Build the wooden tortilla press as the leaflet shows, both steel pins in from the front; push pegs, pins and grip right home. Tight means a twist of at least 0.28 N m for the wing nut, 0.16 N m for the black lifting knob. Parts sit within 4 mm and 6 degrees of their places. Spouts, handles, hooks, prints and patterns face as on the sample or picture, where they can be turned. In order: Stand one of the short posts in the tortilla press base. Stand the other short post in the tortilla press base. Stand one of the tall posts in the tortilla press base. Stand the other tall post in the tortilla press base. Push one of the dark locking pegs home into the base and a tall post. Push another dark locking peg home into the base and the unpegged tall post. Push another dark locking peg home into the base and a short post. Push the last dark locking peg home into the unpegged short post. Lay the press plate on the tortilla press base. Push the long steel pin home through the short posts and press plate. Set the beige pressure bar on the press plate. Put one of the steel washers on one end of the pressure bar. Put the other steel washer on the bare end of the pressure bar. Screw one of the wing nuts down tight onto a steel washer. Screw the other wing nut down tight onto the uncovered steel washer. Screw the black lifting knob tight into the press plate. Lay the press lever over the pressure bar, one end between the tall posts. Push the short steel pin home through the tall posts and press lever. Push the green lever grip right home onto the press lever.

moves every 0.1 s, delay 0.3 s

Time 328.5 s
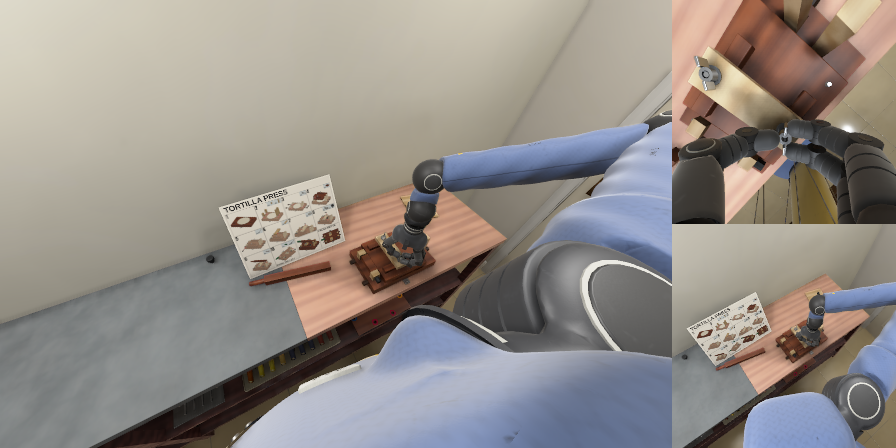C549 R556676362500600503586501449006t500484658i515512660m485512660e655552344 E470549

R499502498
hold
R499499499
Ri500496498
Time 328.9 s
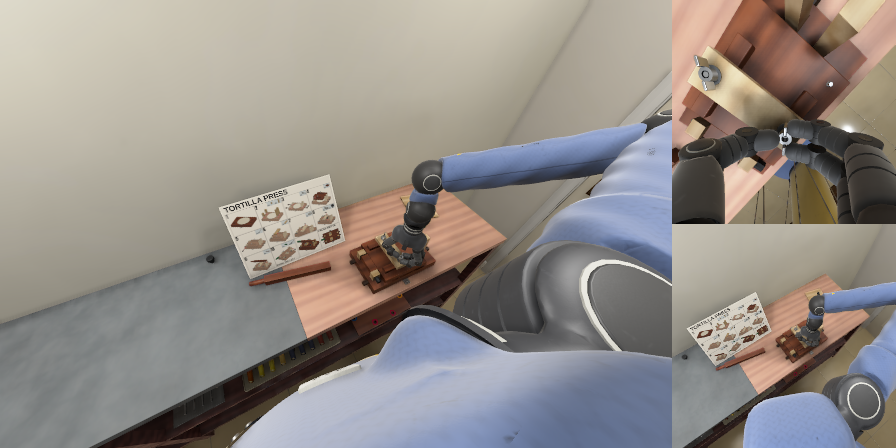C549 R556677362500600503586501450006t500483658i515512660m485512660e654552345 E470549

hold
Rt500504498m500497499
R499499499499503499500t500506497i500494497m500495498
R500498499499506499500
R500498499499507500500t500506497i500493497m500494498
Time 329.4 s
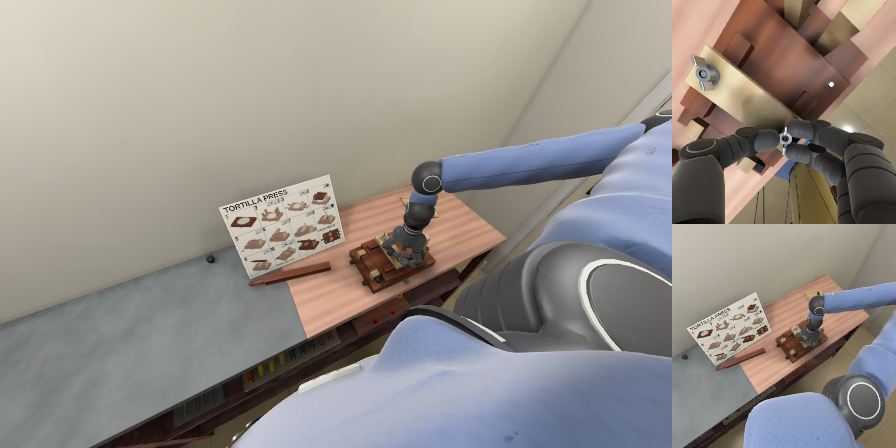C549 R556677362500600503586501450006t500484658i515512660m485512660e654552345 E470549

R500498499499509500500t500506497
R500498499499523500500i500493496
R500498499500539500500m500494497
R500498499500546500500
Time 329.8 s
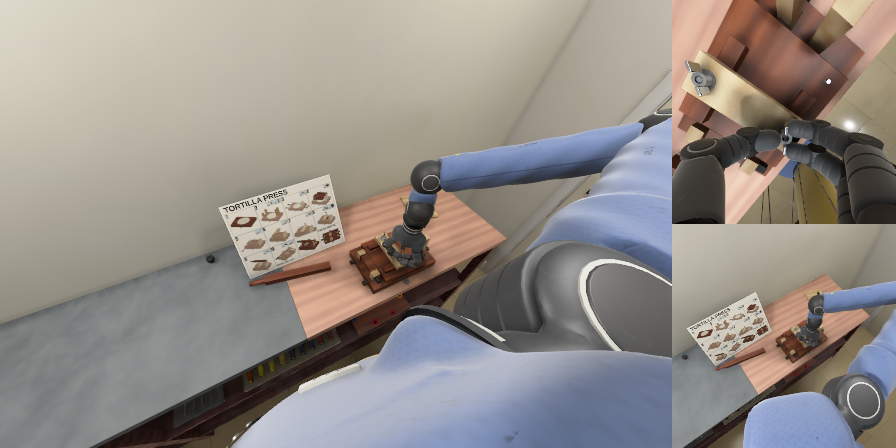C549 R556677362500600501582500443005t500485658i515512660m485512660e654552345 E470549

R500498499500547500500
R501498498500547499500
R500498498501547499500
R500498498501547500500
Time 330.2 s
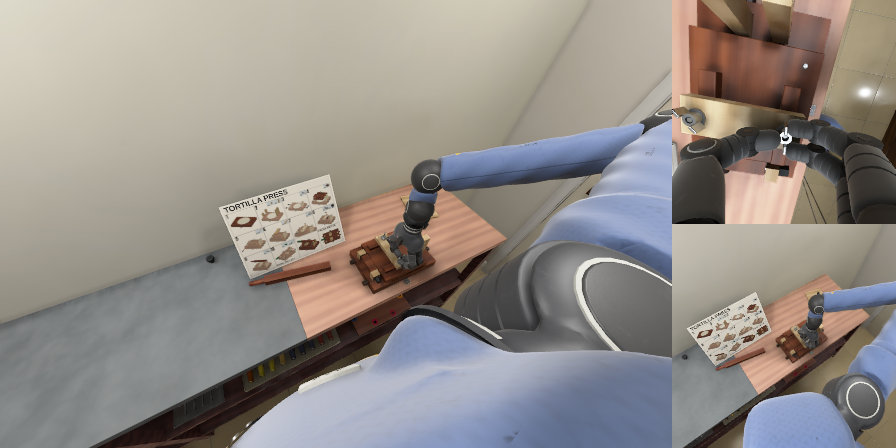C549 R556677362500600500544500410005t500485658i515512660m485512661e654552345 E470549

R500498498500547500500
R500498497500547500500e503498498
R500498497500547500500
R500498497500547500500
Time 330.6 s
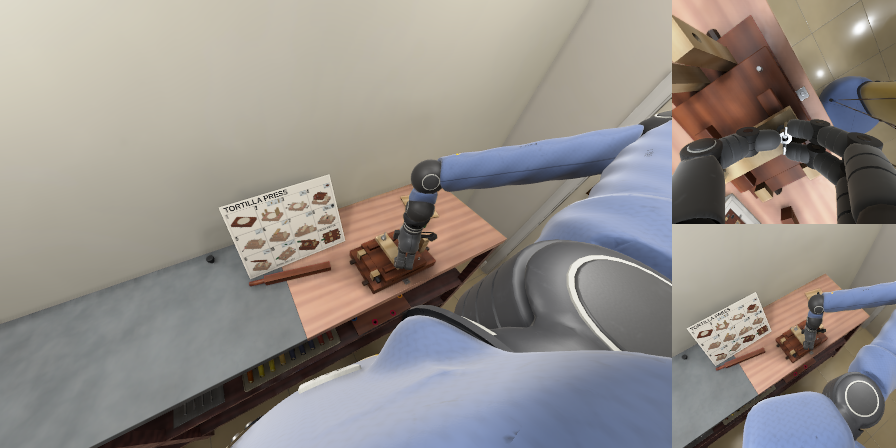C549 R557677362500600501473501404005t500485658i515512660m485512660e655553344 E470549

R500497497500543500500t500505498i500495497m500495497
R499497497500526500500t500502499i500498499m500498499
R499497498500509500500t500499500i500501500m500501500
R499495498t500498500i500502500m500502500
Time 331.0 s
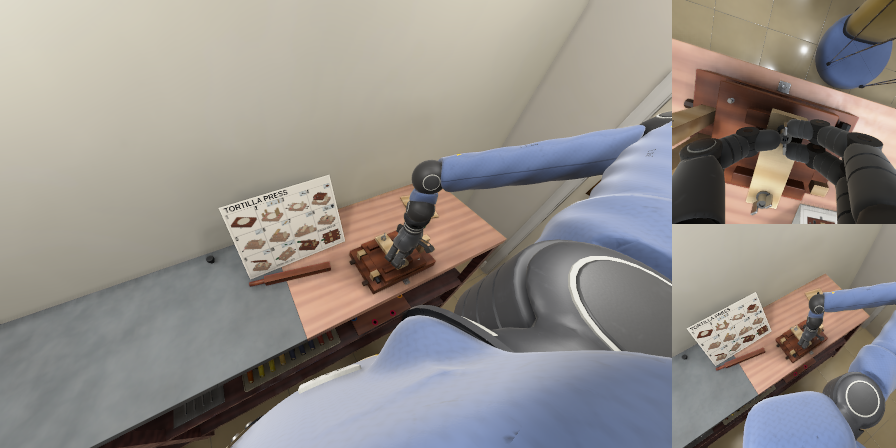C549 R557678362500600500416500446005t500484658i515512660m485512660e655553344 E470549

R499493498t500497500i500504500m500503500
R499489498t500496500i500505500m500504500
R499486499t500489501i500513500m500513500
R494488497t500482502i500519500m500520500
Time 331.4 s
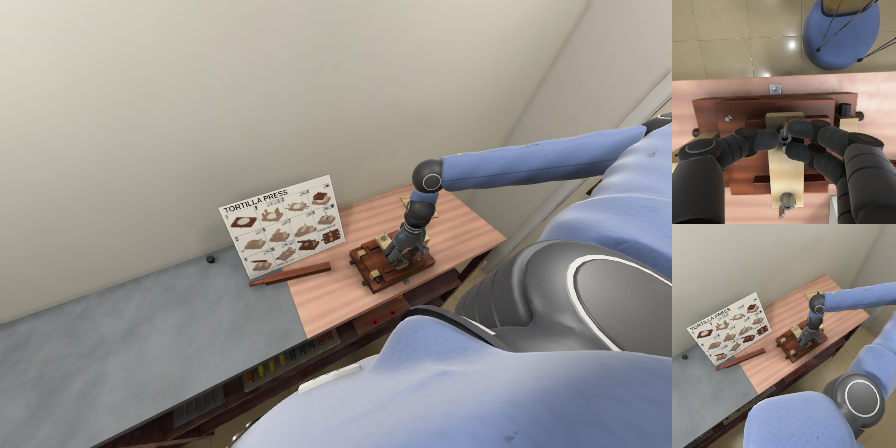C549 R557677362500600500405500468008t500483659i515513661m485513661e655553344 E470549

R488491495t500482508i500524512m500525512
R486495494500500499500t500484512m500518512
R488497495t500495507i500503498m500503498
R493498496t500497504i500504505m500504505
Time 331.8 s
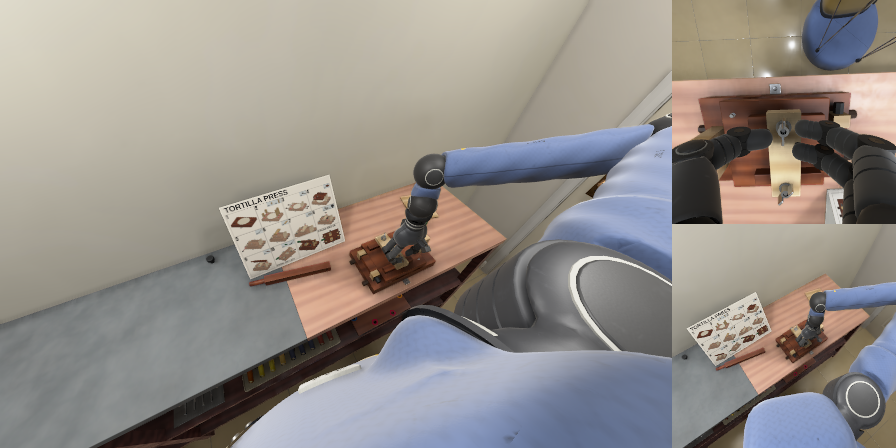C549 R556672362500600500405500468031t500471660i515525661m485525661e655552343 E470549

Rt500497505i500506507m500505507
R500499498i500504507e503497498
Ri500502503e502497498
Rt500498501
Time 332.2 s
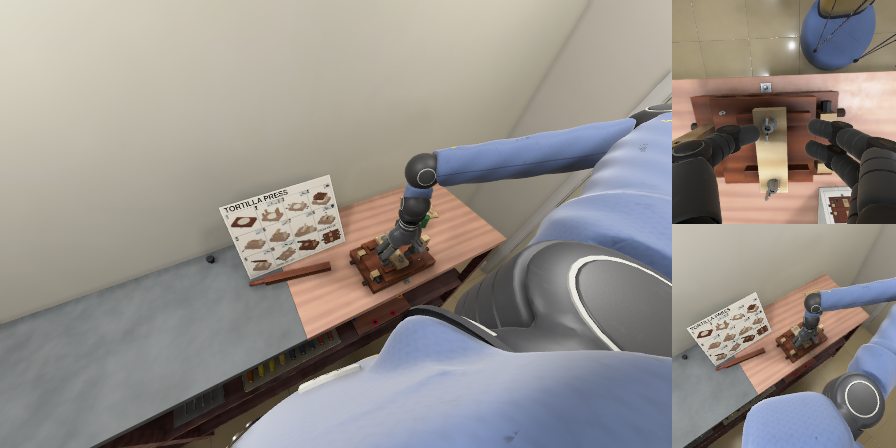C549 R551671360501600500405501468058t500458670i515539668m485539668e651552349 E470549

Ri500501501
hold
hold
hold
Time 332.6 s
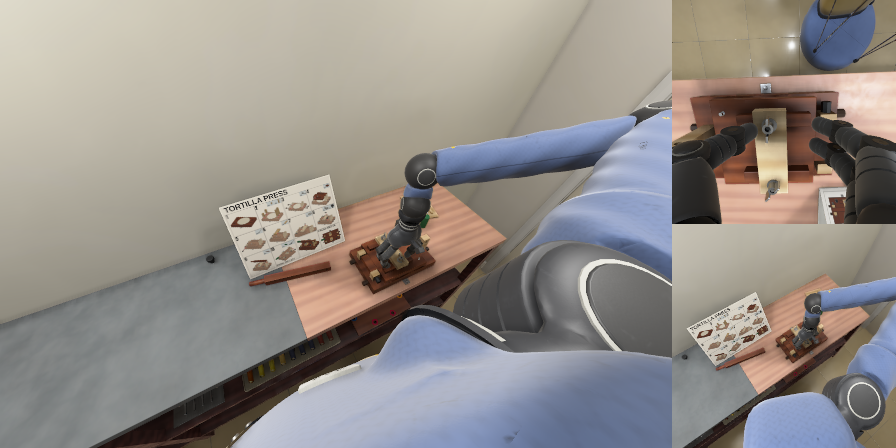C549 R551671360500600500405500468069t500454675i515546676m485545677e651551349 E470549

R499501498
R499503497501500501500
R499502491
R498500485
R494498484500500500500
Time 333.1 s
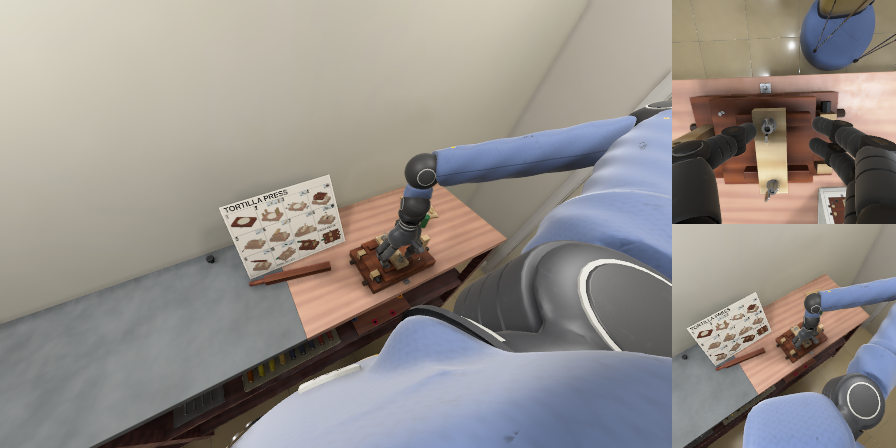C549 R551672360500600500405500468070t500453675i515546676m485545677e651551349 E470549

R490498486
R486499490
R484499494
R484499500t500502500e486495514
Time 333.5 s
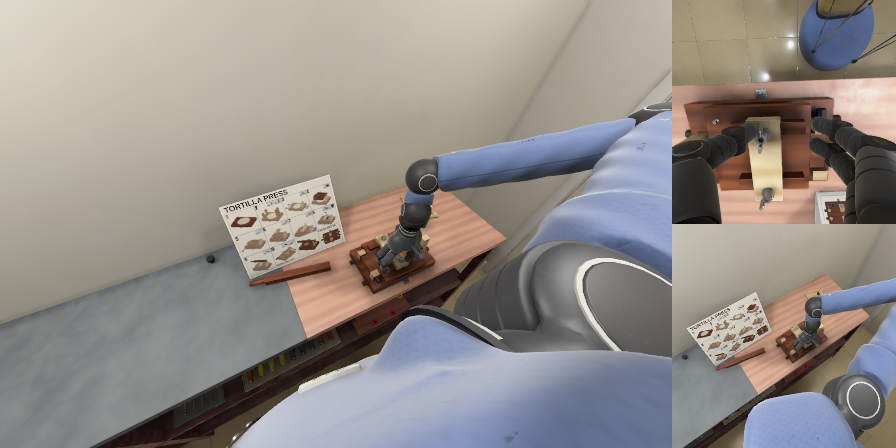C549 R550672355500600501405500468070t500453675i515546676m485545677e650551350 E470549

R485498506
R488498511t500503500
R492499513
R498499514
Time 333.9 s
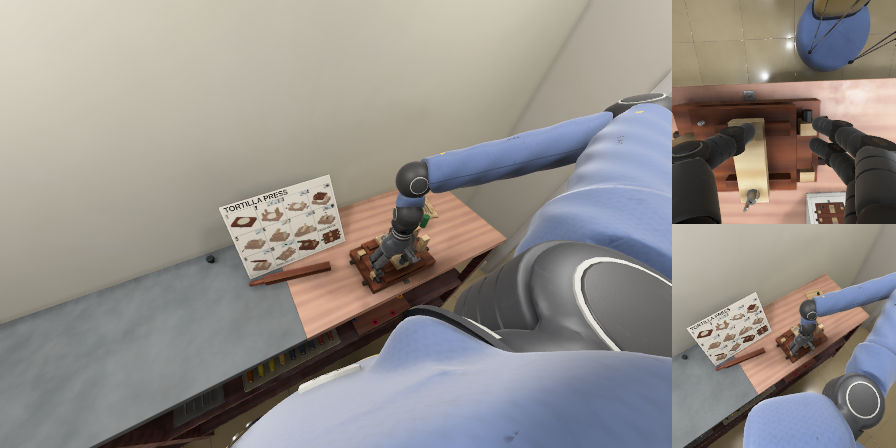C549 R544673353500600500405500468072t500451675i515546676m485545677e644550357 E470549

R504499515
R510499511
R513499507t500498501
R515499502t500497501
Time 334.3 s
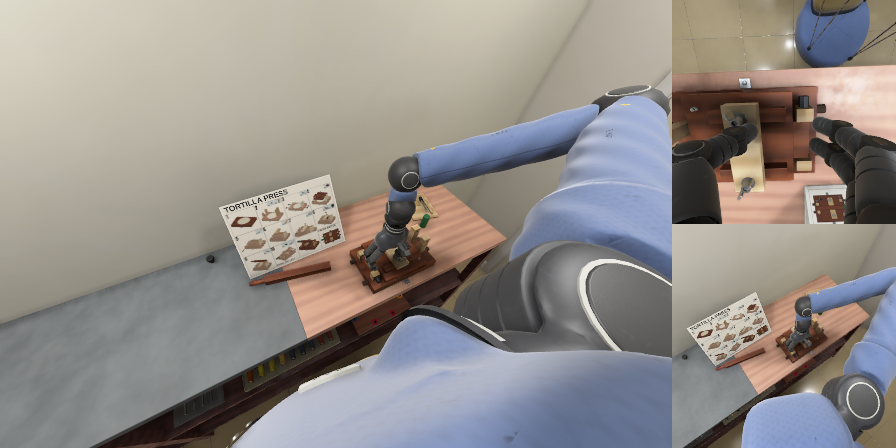C549 R541672359500600500405500468068t500455675i515546676m485545677e641548361 E470549

R516499497
R514499492t500497500
R511499487t500497500
R506498483t500497500
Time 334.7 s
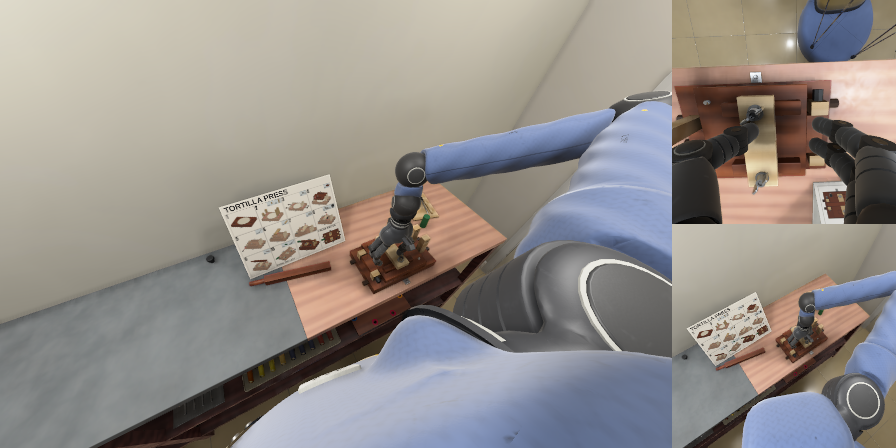C549 R546672363500600500405500468068t500455675i515546676m485545677e646549355 E470549

R501498482
R495499483
R490499486
R486499490t500502499
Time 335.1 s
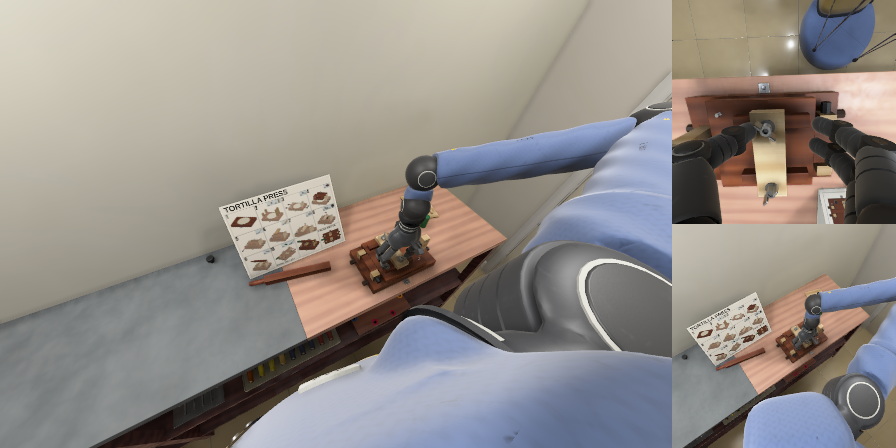C549 R551672359499600500405500467071t500452676i515546676m485545677e651551348 E470549

R483499494
R483498500t500503499e486495515
R485498505t500504500
R488499510
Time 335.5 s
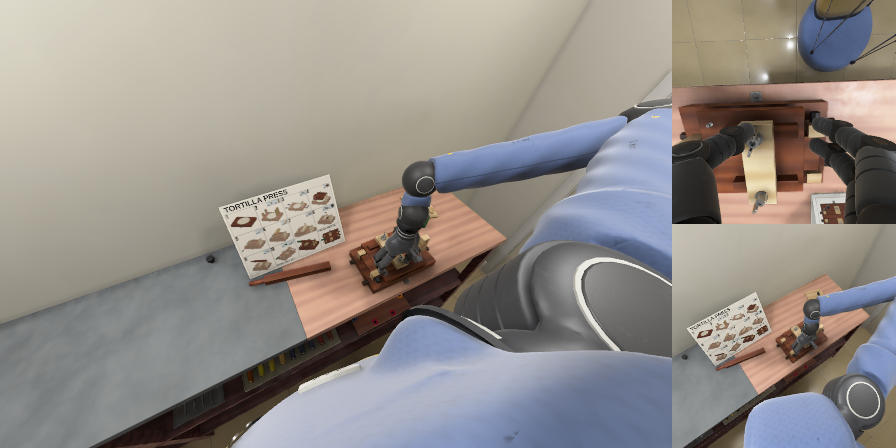C549 R547673353500600501405500468073t500450676i515546676m485545677e648551353 E470549

R492499514t500503500
R498498515t500502500
R504499514
R509499511t500499500
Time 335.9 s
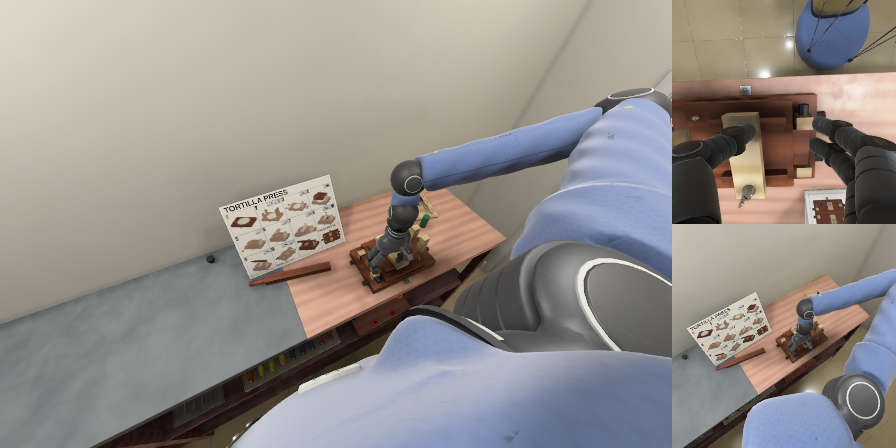C549 R541673355500600500405500468070t500453675i515546676m485545677e641549360 E470549

R512499508
R515499503t500497500
R516499497
R514498492t500496501
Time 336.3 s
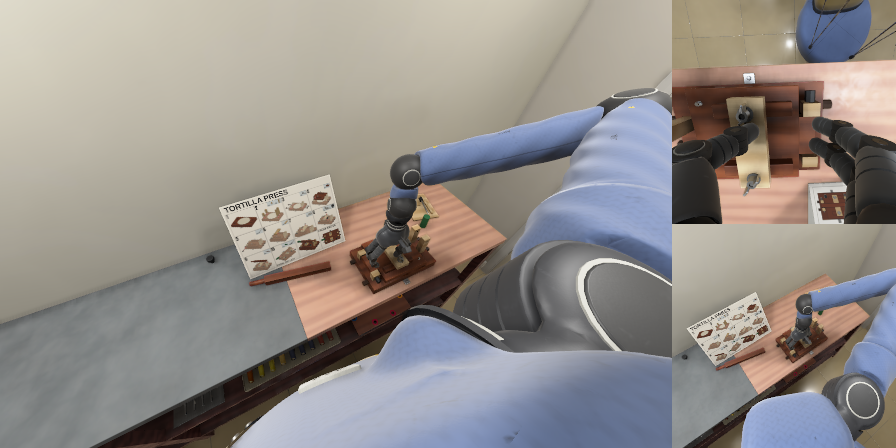C549 R543673362500600500405500468067t500456675i515546676m485545677e643549358 E470549

R511498487t500496501
R506499484
R501499483t500498500
R496499483
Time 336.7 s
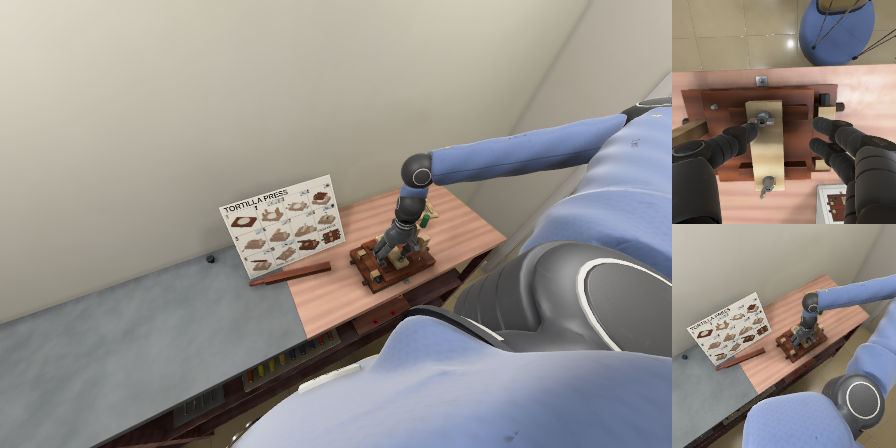C549 R549673362499600500405500468068t500455675i515546676m485545677e650551351 E470549

R491499484
R486499489t500502500
R483499494e487496516
R484499500t500503499e486493515
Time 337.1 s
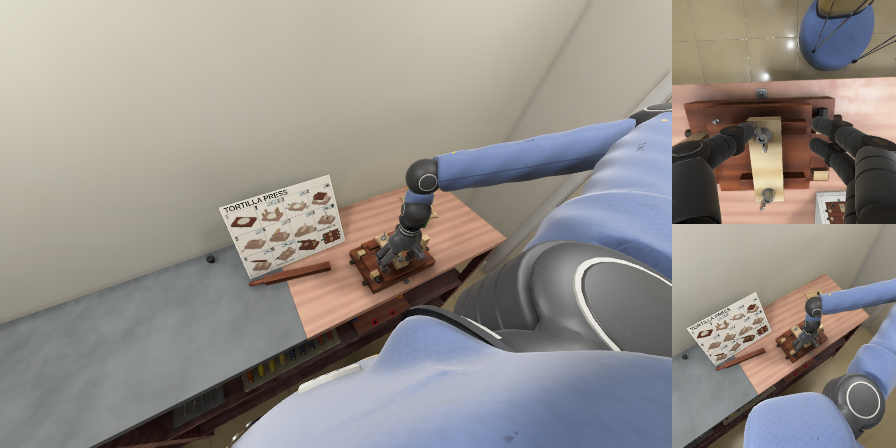C549 R550673355500600501405500468073t500450676i515546676m485545677e651551349 E470549

R485498505t500504499e489495512
R487498509e493499507
R491498513t500503500
R498499515t500502500
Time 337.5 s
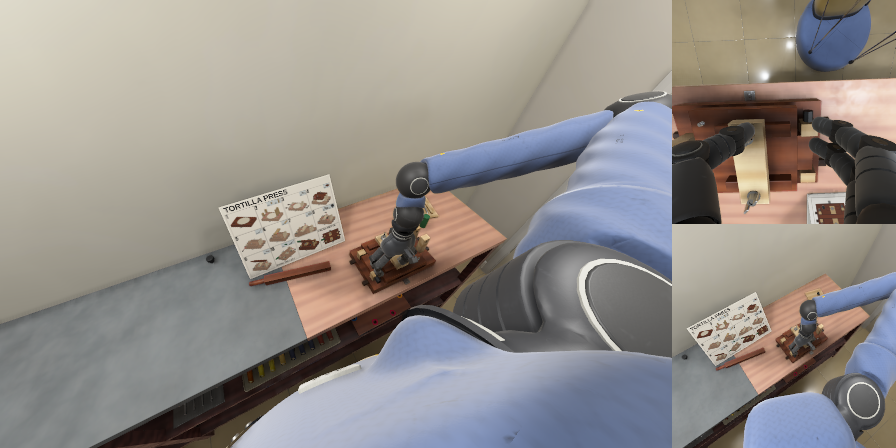C549 R544673353500600501405500468073t500450675i515546676m485545677e644549357 E470549

R502499514
R502499508
R501499502
Rt500498501
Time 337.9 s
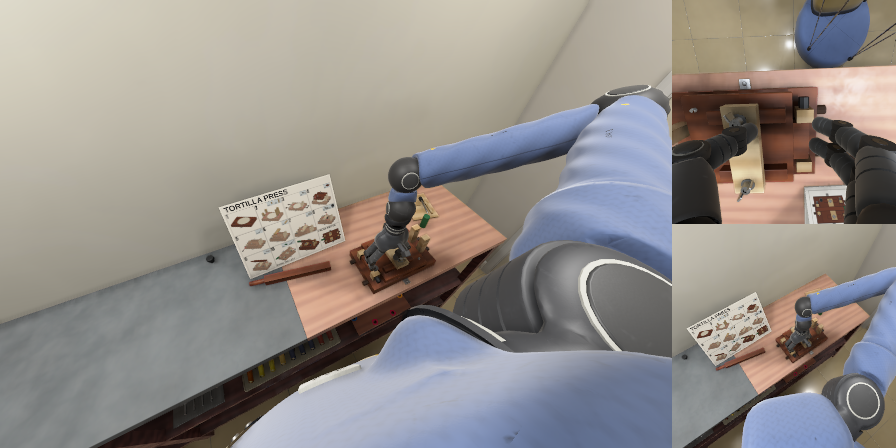C549 R541673359500600500405500468068t500455675i515546676m485545677e641548361 E470549

hold
R500499499t500497501
R505499502
R511499506t500497500
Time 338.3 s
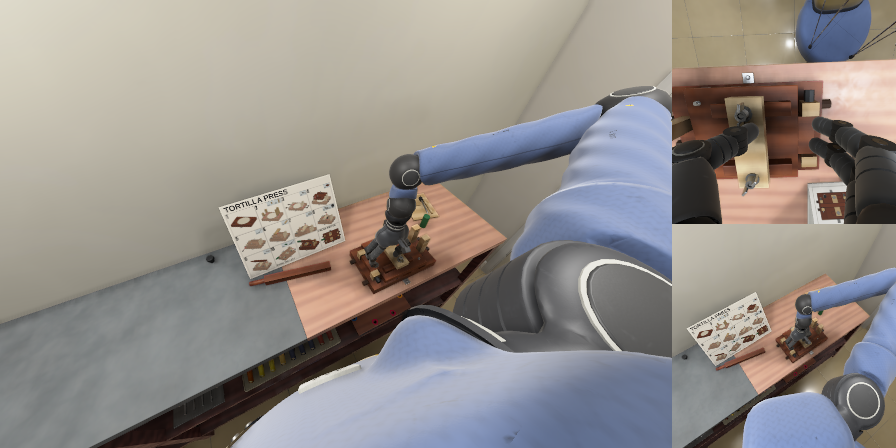C549 R541673361500600500405500468067t500455675i515546676m485545677e641548360 E470549

R514499503t500497500
R516499498
R514499493500500499500t500497500
R511499488t500497500
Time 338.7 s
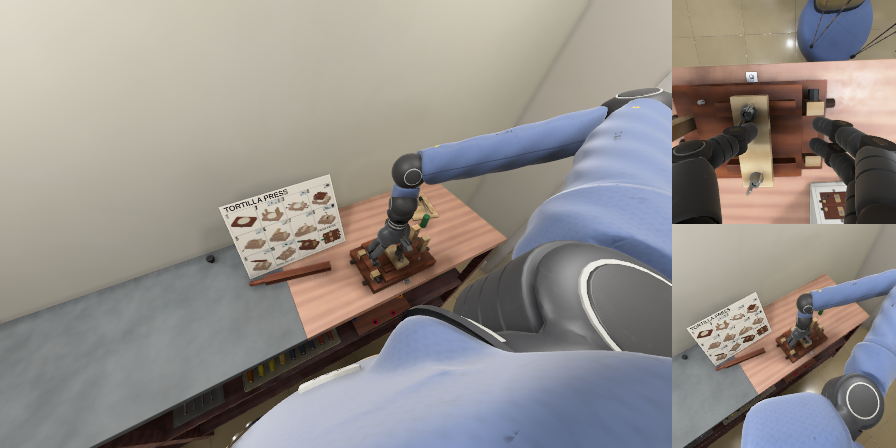C549 R544673363500600500405500468068t500455675i515546676m485545677e644549357 E470549

R507499485
R503499483
R497498483
R492498484t500501500
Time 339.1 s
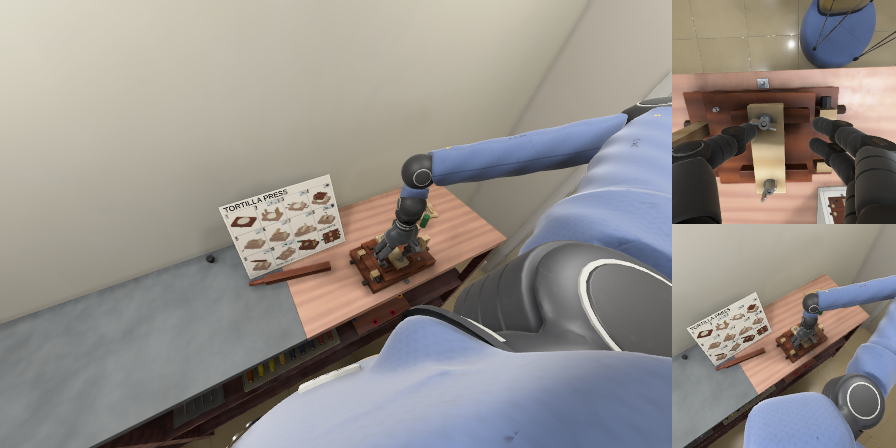C549 R549673362500600500405500467070t500453675i515546676m485545677e649550351 E470549

R488499488t500502500
R485499492t500503500
R483499498t500504500
R484499503
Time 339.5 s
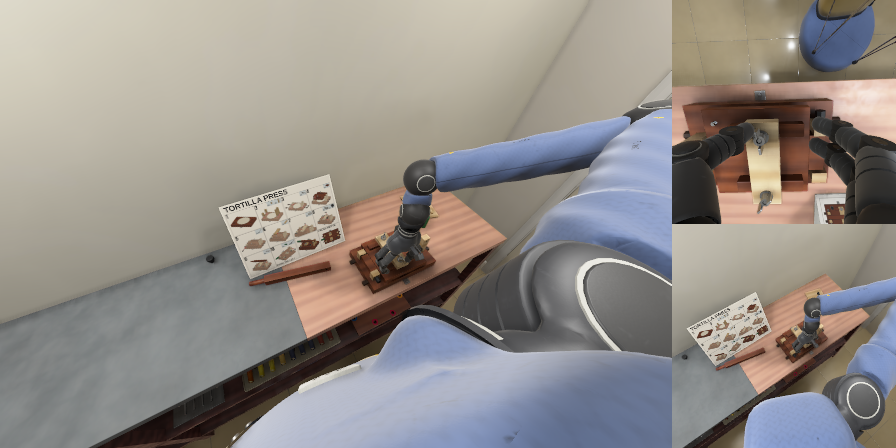C549 R549673354500600500405501468073t500449675i515546676m485545677e649551351 E470549

R487498508t500504500e490495509
R490498512t500504499e494494506
R495499514
R500499515t500501500
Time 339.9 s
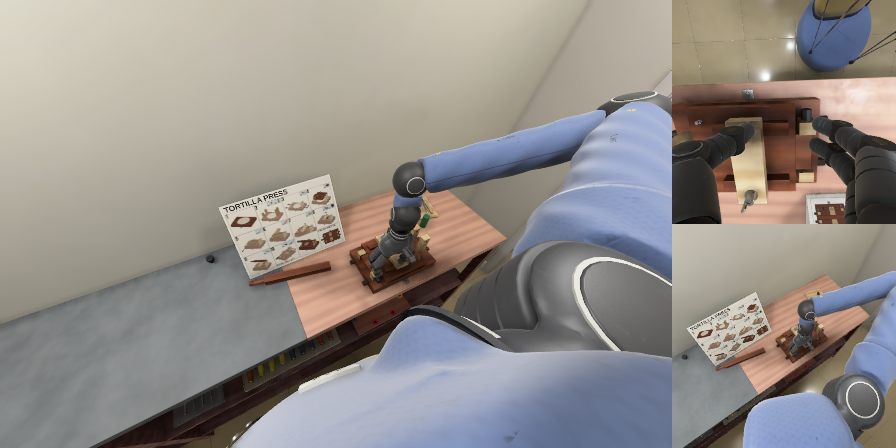C549 R543673354501600500405501468072t500451676i515546676m485545677e642550359 E470549

R506498513
R509498511t500497501
R504497506t500494501
R498494501t500492501
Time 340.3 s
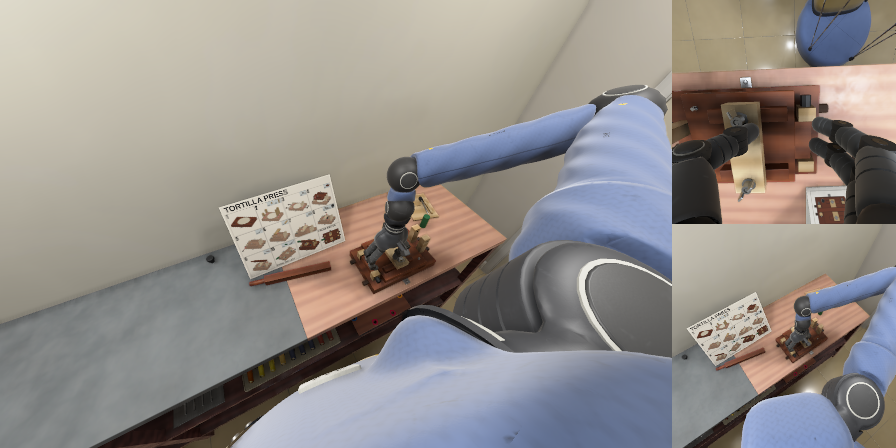C549 R541673360501600500405501468066t500457674i515546676m485545677e640548361 E470549

R497491500t500491501
R499489498500499500500t500498495i500495494m500496494
R501491497500493500500t500507490i500488484m500488484
R502493498500486500500t500512485i500489485m500489485
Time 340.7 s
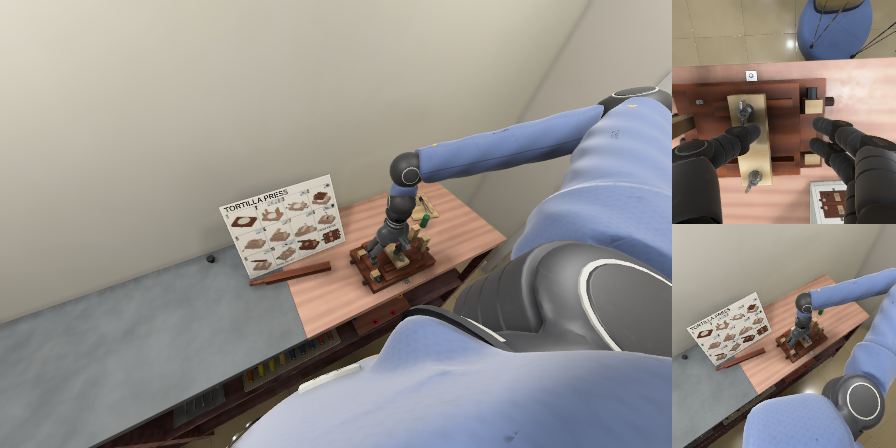C549 R542672363500600500405500468066t500457675i515546676m485545677e642548360 E470549

R504496498500479500500t500512488i500490490m500490490
R505499498500473500500i500491497m500491497
R505500498500470500500i500488499m500488499e507500491
R505499498500469500500t500502500i500495500m500495500e508498491
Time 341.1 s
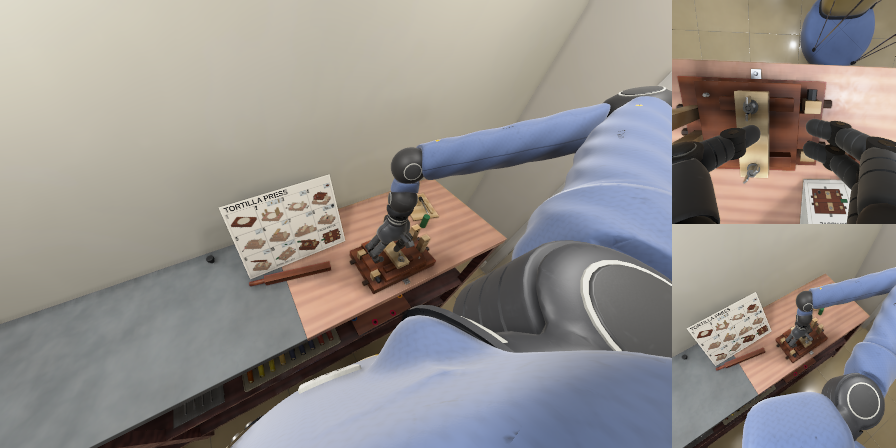C549 R543669363500600500409500458050t500461665i515534663m485534663e643548358 E470549

R505498498500469500500t500505500i500495500m500495500
R505499498500468500500t500507500i500497500m500497500
R505499498500468500500t500505500
R506499498500469500500t500504500
